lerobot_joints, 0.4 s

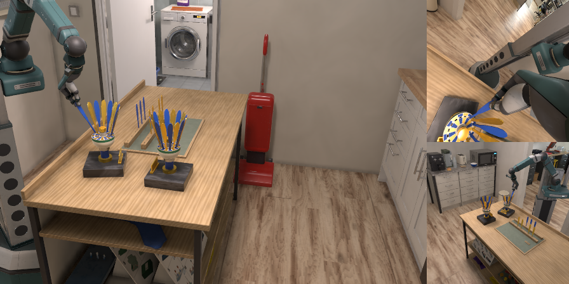R joints 81 33 90 78 156, 133 -484 285, 28 -20 -94, -46 83 -32, 0, tips 15 39 125, 17 52 126, 7 45 63. Torso joints 730. Base. Camera -400 -1989 882, 57 69 -45, 78 -62 3
{"j1.pos": 81.4, "j2.pos": 33.0, "j3.pos": 89.6, "j4.pos": 77.6, "j5.pos": 155.5, "grip.pos": 0, "thumb_x.pos": 15.2, "thumb_y.pos": 39.5, "thumb_z.pos": 124.6, "index_x.pos": 16.5, "index_y.pos": 51.8, "index_z.pos": 125.7, "middle_x.pos": 6.5, "middle_y.pos": 44.8, "middle_z.pos": 62.8, "t1.pos": 730.3, "forward.pos": 0.0, "left.pos": 0.0, "turn_left.pos": 0.0}

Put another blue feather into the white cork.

{"j1.pos": 81.6, "j2.pos": 33.1, "j3.pos": 89.8, "j4.pos": 77.2, "j5.pos": 155.6, "grip.pos": 0, "thumb_x.pos": 17.0, "thumb_y.pos": 48.1, "thumb_z.pos": 122.0, "index_x.pos": 17.7, "index_y.pos": 43.3, "index_z.pos": 122.7, "middle_x.pos": 6.5, "middle_y.pos": 44.9, "middle_z.pos": 62.9, "t1.pos": 730.3, "forward.pos": 0.0, "left.pos": 0.0, "turn_left.pos": 0.0}
